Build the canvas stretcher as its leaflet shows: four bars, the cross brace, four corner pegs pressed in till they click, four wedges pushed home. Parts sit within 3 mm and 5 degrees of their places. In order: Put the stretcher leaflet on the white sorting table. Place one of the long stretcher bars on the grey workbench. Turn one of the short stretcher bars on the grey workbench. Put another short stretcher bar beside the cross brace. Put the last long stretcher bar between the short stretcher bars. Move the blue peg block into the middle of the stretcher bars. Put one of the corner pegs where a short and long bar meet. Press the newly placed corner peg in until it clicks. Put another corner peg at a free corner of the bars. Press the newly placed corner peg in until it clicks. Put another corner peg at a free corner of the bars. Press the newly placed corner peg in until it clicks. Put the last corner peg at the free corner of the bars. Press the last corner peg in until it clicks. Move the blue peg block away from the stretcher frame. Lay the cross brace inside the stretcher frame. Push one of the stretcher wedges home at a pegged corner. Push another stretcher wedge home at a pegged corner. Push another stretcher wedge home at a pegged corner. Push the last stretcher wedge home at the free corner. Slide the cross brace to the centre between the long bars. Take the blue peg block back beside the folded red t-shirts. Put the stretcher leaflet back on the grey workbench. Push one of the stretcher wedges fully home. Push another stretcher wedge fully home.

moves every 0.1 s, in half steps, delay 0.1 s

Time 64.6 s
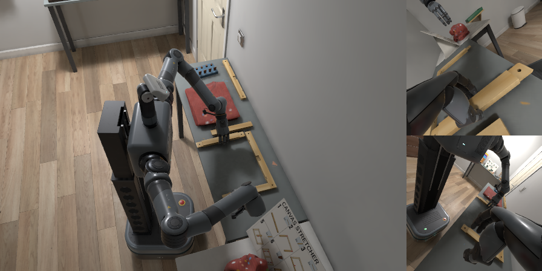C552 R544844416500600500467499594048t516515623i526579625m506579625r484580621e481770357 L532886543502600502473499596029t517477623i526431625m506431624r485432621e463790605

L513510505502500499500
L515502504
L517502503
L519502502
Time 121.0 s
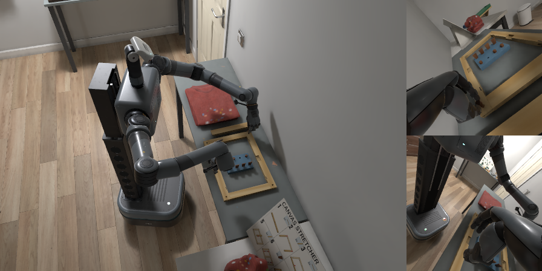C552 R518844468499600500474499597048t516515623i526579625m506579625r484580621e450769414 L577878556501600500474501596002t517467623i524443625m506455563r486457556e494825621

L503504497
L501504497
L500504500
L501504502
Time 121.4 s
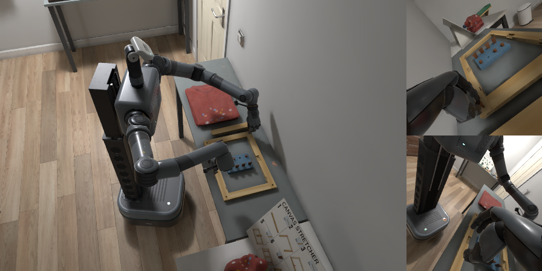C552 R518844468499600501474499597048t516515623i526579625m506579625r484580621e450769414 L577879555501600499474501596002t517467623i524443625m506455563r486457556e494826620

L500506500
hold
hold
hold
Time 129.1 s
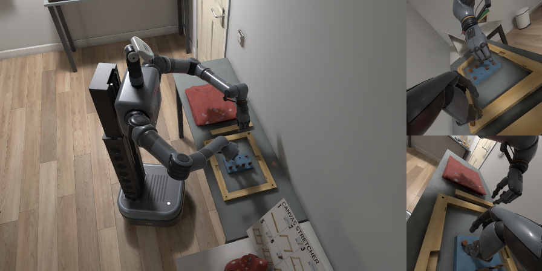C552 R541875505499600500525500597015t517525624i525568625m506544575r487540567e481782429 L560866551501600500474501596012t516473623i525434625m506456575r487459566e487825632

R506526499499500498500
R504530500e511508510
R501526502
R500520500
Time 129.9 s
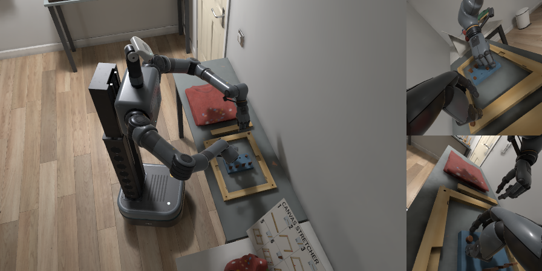C552 R541883505500600500525500597015t517524624i525568625m506544575r487540567e483786431 L560866551502600500474501596012t516473623i525434625m506456575r487459566e487825632

R500502500
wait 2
Rt500506500i500495500
hold
Ri500494500
Rt500505500i499493500
Rt500505500i499493500
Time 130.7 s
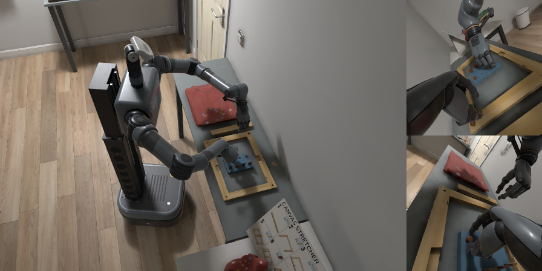C552 R541883505500600500525500597009t517529624i525565625m506544575r487540567e484786431 L560866551502600500474501596012t516473623i525434625m506456575r487459566e487825632

R500502496500500500500t500499500i499491499
Ri499490499
Rt500499500i499491499
Rt501505499i500495498r500500499
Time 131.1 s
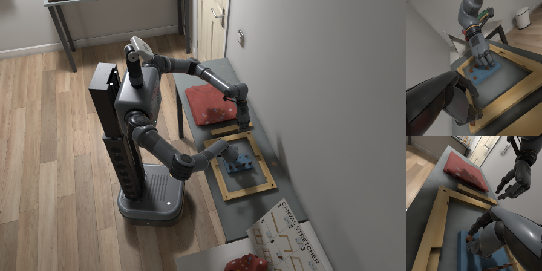C552 R542883505500600500525499597005t517530624i524558626m506544575r487540567e483786431 L560866551502600500474501596012t516473623i525434625m506456575r487459566e487825632

Rt501510498i500493497m500500498r500500498
Rt501513497i499491496m500500497r500500497
Rt501510497m500500497r500500497
Rt502510498i499489496m500500497r500500497
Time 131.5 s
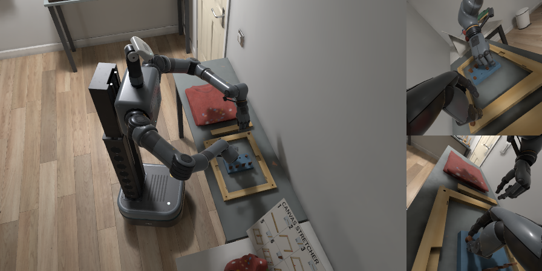C552 R542883505500600500525500597002t516532624i524556626m506544573r487540565e483786431 L560866551502600500474501596012t516473623i525434625m506456575r487459566e487825632

R500502500m500500497r500500497
Rm500500497r500500497
hold
Rm500500497r500500497
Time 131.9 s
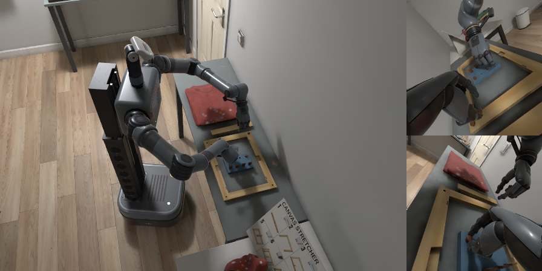C552 R542883505500600500525500597001t515533624i524556626m506544569r487540561e483786431 L560866551502600500474501596012t516473623i525434625m506456575r487459566e487825632

R500498500
R499490498m500500497r500501498
R500482500t503508498i499490496m500500497
R501478502t503505499i500493498r500502499
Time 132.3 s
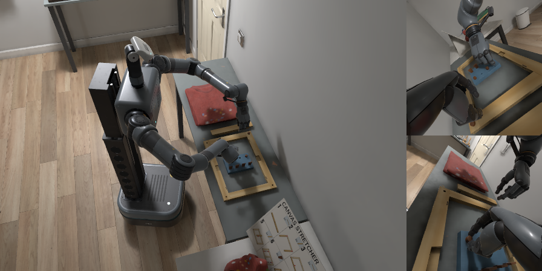C552 R541882504500600500525500597001t516533624i524556626m506544566r487541558e483785430 L560866551501600500474501596012t516473623i525434625m506456575r487459566e487825632

R498470501t503504499i500494498m500500501r500501501
R498456501
R500450485500502500500t501505499m500500503r500500502
R496452458500506500500
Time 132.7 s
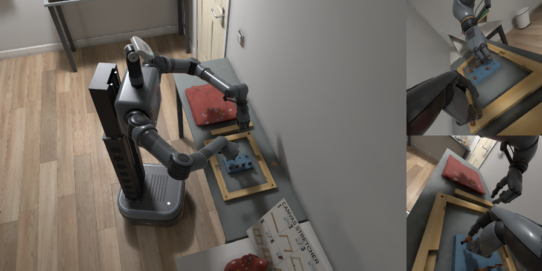C552 R541874504501600500525500597003t517531624i524556626m506544566r487542559e481782429 L560866551501600500474501596012t516473623i525434625m506456575r487459566e487825632

R494466428501508502500t501507498r500500501e451474465
R493484407501512502500
R493498398500514500500i499492497
R493502393500514500500t502506499i500493498
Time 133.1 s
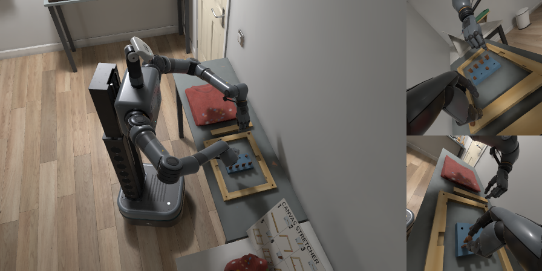C552 R540868487501600500533500594002t516532624i524557626m506544568r487542560e471777422 L560866551501600500474501596012t516473623i525434625m506456575r487459566e487825632

R494500395501514502500t502505499
R494500395501514502500e453492480
R492500396500512500500e458490484
R492500396498512501500m500500501r500499501
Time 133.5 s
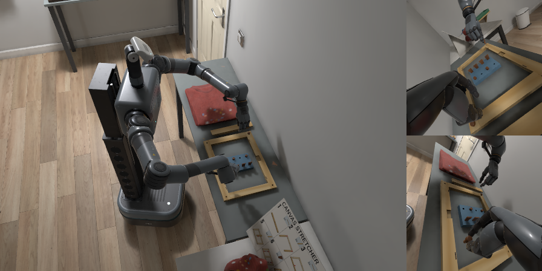C552 R538868464500600501543499590003t517531624i524556626m506544568r487542560e459777415 L560866551502600500474501596012t516473623i525434625m506456575r487459566e487825632

R494510415499512503500
R497530446501508502500
R500542476
R501542493
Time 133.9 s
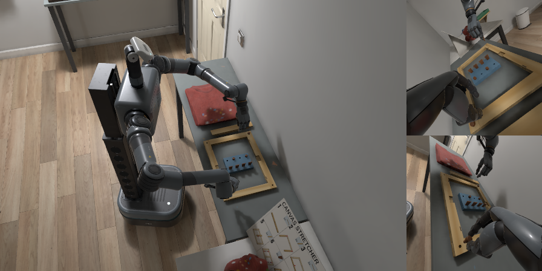C552 R537872448500600501549499587003t517531624i524556626m506544568r487541561e454778413 L560866551502600500474501596012t516473623i525434625m506456575r487459566e487825632

R500530500
R500514500
R500504500
hold
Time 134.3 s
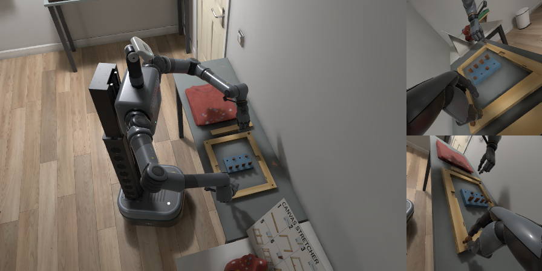C552 R537878448500600501549499587003t517531624i524556626m506544568r487541561e456781414 L560866551501600500474501596012t516473623i525434625m506456575r487459566e487825632

hold
hold
R498502501498502496500
R498506501496502495500
R500506500
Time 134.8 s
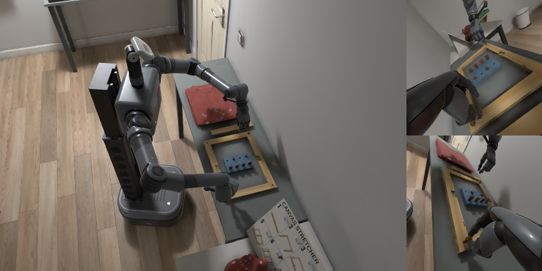C552 R537878448501600500550499587003t517531624i524556626m506544568r487541561e456781413 L560866551501600500474501596012t516473623i525434625m506456575r487459566e487825632

R503504503
R505506502
R505506502
R503504501
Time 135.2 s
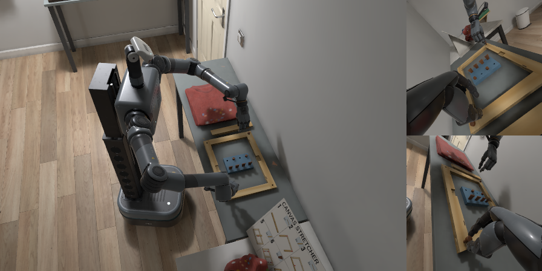C552 R538880448502600499550500587003t517531624i524556626m506544568r487541561e456781414 L560866551501600500474501596012t516473623i525434625m506456575r487459566e487825632

R500504500
R498504501
R500506500
hold
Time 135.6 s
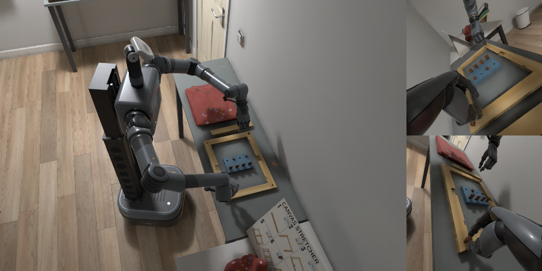C552 R538881448502600499550500587003t517531624i524556626m506544568r487541561e457782414 L560866551502600500474501596012t516473623i525434625m506456575r487459566e487825632

hold
hold
hold
hold
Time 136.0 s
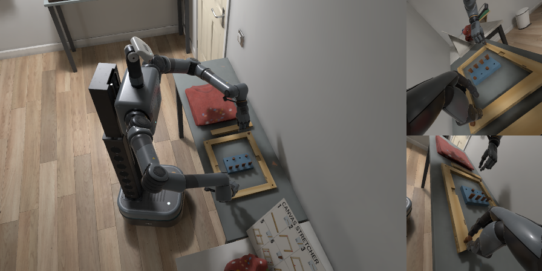C552 R538881448502600499550500587003t517531624i524556626m506544568r487541561e457782414 L560866551501600500474501596012t516473623i525434625m506456575r487459566e487825632

Rt501503499i500497499
Rt500501500i500499500
Rt500499500i500501500
Rt500498500i500502500
Rt500498500i500502500
